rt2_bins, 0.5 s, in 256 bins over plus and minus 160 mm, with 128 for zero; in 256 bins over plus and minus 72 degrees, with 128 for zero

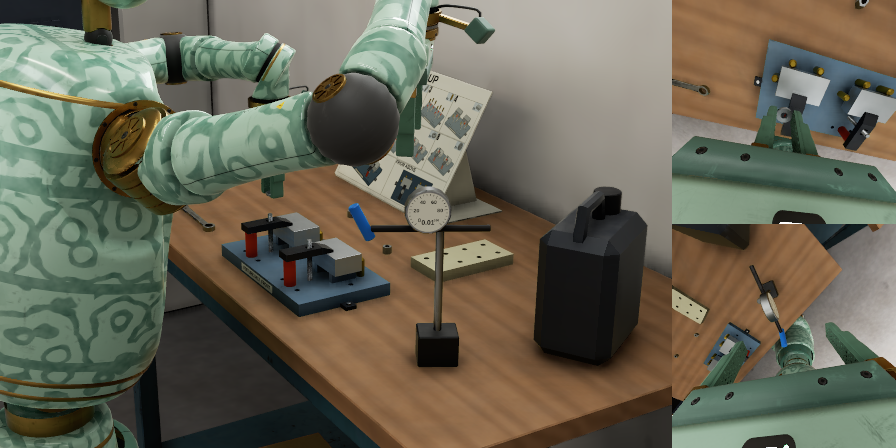R 397 -334 333, -1 0 -100, -61 -79 0, 110. L 425 118 123, 1 1 -100, 4 -100 -1, 21. Base. Camera -329 -1454 716, 45 82 -35, 87 -49 -1

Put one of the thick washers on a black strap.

0 128 128 128 128 128 128 0 122 38 123 128 128 125 221 128 128 128
